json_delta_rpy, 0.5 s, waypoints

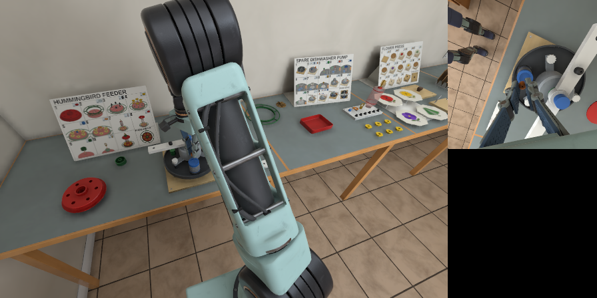R 534 65 187, -1 -1 -100, 77 64 -1, 14. Base. Camera -3 110 727, 67 -22 -71, -31 -95 0

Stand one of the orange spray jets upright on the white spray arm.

{"arm": {"position": {"x": 57.2, "y": 92.7, "z": 30.0}, "rotation": {"roll": 0.2, "pitch": -0.2, "yaw": -26.0}, "grip": 0.00}}
